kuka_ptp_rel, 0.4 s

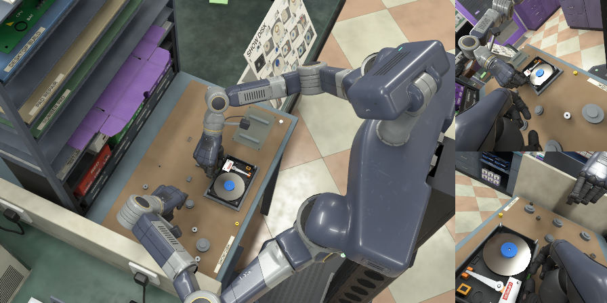R joints 27 47 -75 70 83 -73 -51, 435 -12 905, -24 1 -97, 4 100 0, 1, tips 18 35 106, 19 57 108, 7 44 68, -9 40 61, -21 40 55. L joints 53 72 -92 76 109 -77 -82, 468 199 984, -1 0 -100, 17 98 0, 10, tips 17 -29 106, 18 -65 107, 6 -43 74, -10 -40 66, -21 -39 60. Torso joints 692. Base. Camera 129 654 2359, 18 -45 -88, -91 -42 3

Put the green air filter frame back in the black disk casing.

R: PTP_REL {A1 0.38, A2 1.25, A3 0.83, A4 2.31, A5 0.23, A6 -1.71, A7 2.27}
R: GRIP(0.0)
R: SET_thumb({thumb_x -1.1, thumb_y -1.2, thumb_z 0.2})
R: SET_index({index_x -0.6, index_y 1.7, index_z 1.0})
R: SET_middle({middle_x 0.0, middle_y 0.0, middle_z -1.5})
R: SET_ring({ring_x -0.4, ring_y 1.5, ring_z -0.9})
R: SET_little({little_x -0.4, little_y 0.8, little_z -2.2})
